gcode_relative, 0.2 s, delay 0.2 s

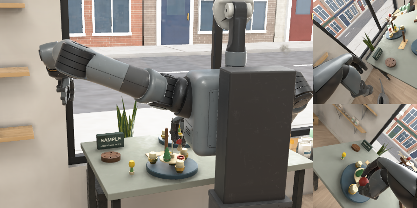R 338 99 156, 0 2 -100, 91 42 1, 24, tips 17 25 123, 25 65 124, 6 65 125, -14 42 56. L 458 528 312, 1 0 -100, -96 27 -1, 48, tips 17 -15 124, 26 -79 125, 6 -79 125, -13 -40 67. Base. Camera -1097 447 670, 96 -17 -24, -17 -98 1

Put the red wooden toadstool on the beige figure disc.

T1 G91 G1 X27.1 Y-8.7 Z-3.7 A-0.2 B0.1 C-5.2 S9.7
T2 G91 G1 X0.0 Y0.0 Z0.0 A0.0 B0.0 C0.0 S48.0
